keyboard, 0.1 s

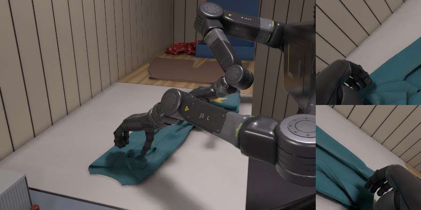R 120 440 961, -21 97 12, -84 -24 48, 47, tips 15 15 124, 21 78 125, 4 78 125, -12 78 121, -28 80 109. L -72 435 749, -21 97 12, 84 24 -48, 47, tips 15 -16 125, 21 -78 126, 4 -78 126, -12 -78 122, -27 -80 109. Base. Camera 479, 0 38 93, 100 1 0

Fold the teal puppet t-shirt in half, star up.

R> a1 r1 s4 L> d3 f1 x1
